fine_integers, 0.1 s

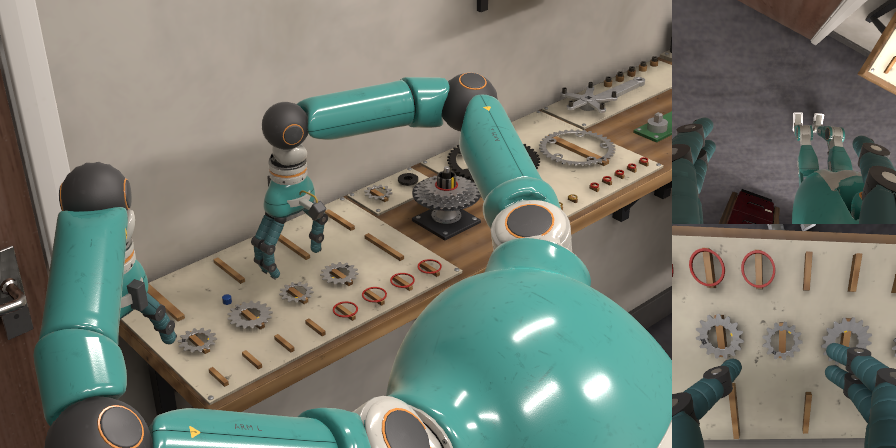R 500 -252 928, 1 3 -100, 31 95 3, 79, tips 0 -49 145, 12 48 147, -12 47 147. L 399 252 1105, 0 0 -100, 0 -100 0, 126, tips 0 75 145, 12 -74 147, -12 -74 147. Base. Camera -331 964 1913, 44 -72 -53, -87 -50 -5
50021,-25208,92751,4892,31007,448,7949,0,-4919,14537,1152,4754,14660,-1151,4725,14655,39917,25212,110546,-31411,-3,-5,12610,0,7514,14545,1151,-7406,14654,-1152,-7406,14654,0,0,0

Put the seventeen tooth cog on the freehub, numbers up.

51763,-20420,91539,3325,31190,469,8024,0,-4945,14539,1152,4791,14659,-1152,4761,14654,39912,25240,110507,-31418,-2,6,12610,0,7514,14545,1152,-7406,14654,-1151,-7406,14654,0,-18,-1
